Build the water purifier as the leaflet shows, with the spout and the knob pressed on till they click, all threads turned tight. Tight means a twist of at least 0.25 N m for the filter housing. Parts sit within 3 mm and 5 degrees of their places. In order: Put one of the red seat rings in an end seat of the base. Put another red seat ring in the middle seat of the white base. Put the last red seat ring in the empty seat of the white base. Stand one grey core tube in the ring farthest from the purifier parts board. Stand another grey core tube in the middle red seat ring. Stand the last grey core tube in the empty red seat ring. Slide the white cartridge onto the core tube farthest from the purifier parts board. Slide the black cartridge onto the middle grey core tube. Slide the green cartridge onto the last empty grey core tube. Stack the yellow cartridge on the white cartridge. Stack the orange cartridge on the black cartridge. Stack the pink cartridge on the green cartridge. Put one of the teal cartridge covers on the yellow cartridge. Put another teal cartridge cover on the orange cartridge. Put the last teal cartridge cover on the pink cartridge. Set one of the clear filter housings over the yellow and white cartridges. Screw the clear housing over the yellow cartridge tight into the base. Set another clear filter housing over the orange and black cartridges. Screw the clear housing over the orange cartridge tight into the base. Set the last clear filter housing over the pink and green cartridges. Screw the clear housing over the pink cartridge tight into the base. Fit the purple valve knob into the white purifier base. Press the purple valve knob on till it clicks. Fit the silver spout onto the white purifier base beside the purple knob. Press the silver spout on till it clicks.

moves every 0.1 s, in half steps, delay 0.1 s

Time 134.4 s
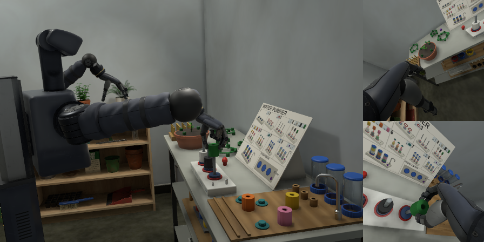C512 R528588543499600500600501490033t515520624i524568625m506568625r490543556l478541551e502534464 L413548655500600500407500463096t515512623i521394624m504394625r487393622l472396602e323544651

R500576500e504526504
R500558500
R500534500
hold
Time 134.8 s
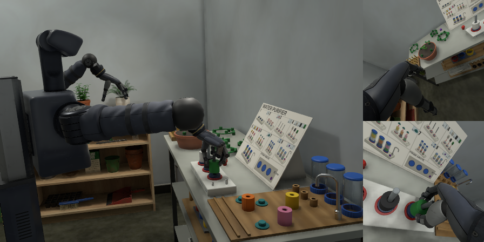C512 R528604543499600500600501490033t515520624i524568625m506568625r490543556l478541551e503540465 L413548655500600500407500463096t515512623i521394624m504394625r487393622l472396602e323544651

hold
hold
Rt500512498i500495499m500495499
R500498500500498500500t500504500i500498500m500498500
Rt500499500i500501500m500501500
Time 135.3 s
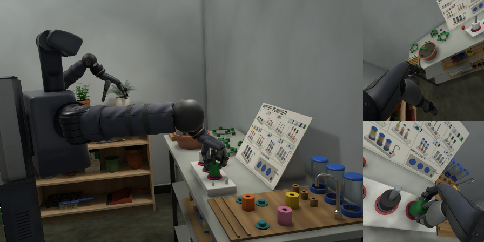C512 R528605543500600500600500490033t515520624i524568625m506568625r490543556l478541551e503541466 L413548655500600500407500463096t515512623i521394624m504394625r487393622l472396602e323544651

R500498500500500500500t500498500i499502500m500502500
R500496500t500497500i500504500m500503500
R500490500t500496500i500504500m500504500
R500470497t500490500i500513500m500513500r500498504l500500503
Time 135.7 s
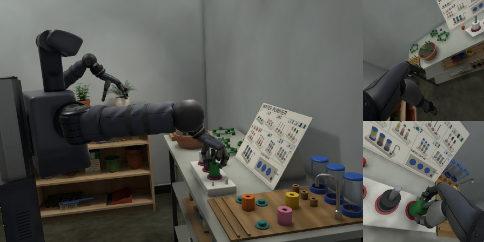C512 R528605543500600500600501491038t515518625i524571625m506571626r490543556l478541551e503541465 L413548655500600500407500463096t515512623i521394624m504394625r487393622l472396602e323544651

R505452493i500514500m500514500r500499503l500499503
R520450480r500498507l501498506
R536462465r500499504l500499504
R554486446r500500504l500500503e486494454
